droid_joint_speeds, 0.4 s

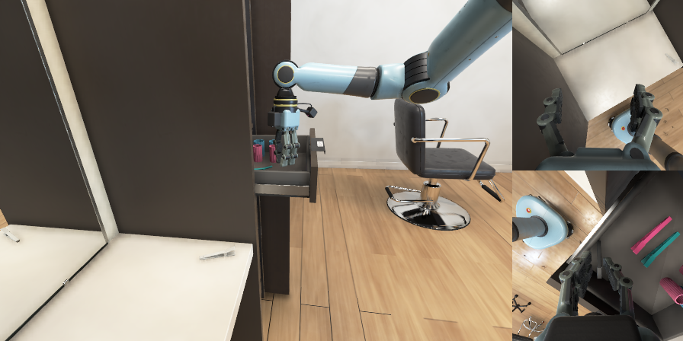R joints 7 47 91 54 -95 -41, 401 -485 958, 3 12 -99, 68 -73 -7, 21. L joints 41 7 85 25 -99 156, 639 224 1119, 43 -30 -85, -51 -86 4, 104. Torso joints 593. Camera 343 207 1244, 18 -89 -41, -98 -17 -5

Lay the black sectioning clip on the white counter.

[-0.04, 0.03, -0.07, 0.04, 0.04, -0.06, 0.80, 0.00, 0.00, 0.00, 0.00, 0.00, 0.00, 0.00, 0.000]
